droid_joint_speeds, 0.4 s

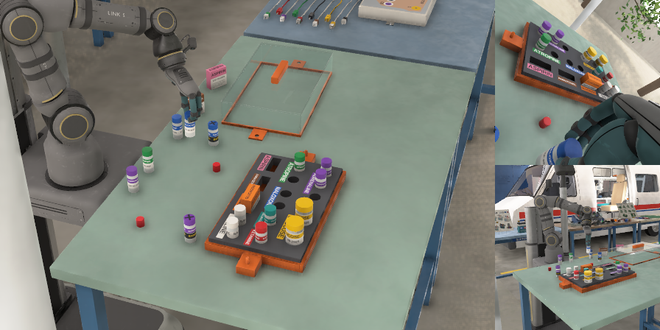R joints -45 -23 -1 133 -39 70 97, 316 111 119, 0 0 -100, 79 -61 0, 17, tips 12 22 104, 18 51 105, 3 51 105. Torso joints 465. Camera 1003 -1361 1120, -29 77 -58, 94 34 -1

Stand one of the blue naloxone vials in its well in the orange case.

[0.09, 0.32, -0.68, -0.37, -0.04, -0.62, -0.94, 0.97, -0.001, 0.006, -0.004, -0.001, -0.004, -0.002, 0.000, 0.000, 0.000, 0.000]
